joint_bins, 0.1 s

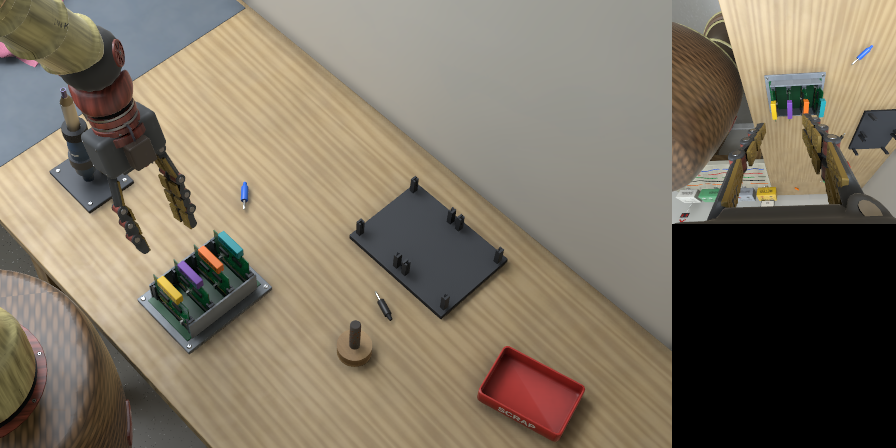R joints -57 -9 38 122 -29 42 136, 276 212 189, 19 -30 -94, 83 56 -1, 60. Torso joints 260. Camera 383 -668 1483, 9 55 -83, 99 -14 1

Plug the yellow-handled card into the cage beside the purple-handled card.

done
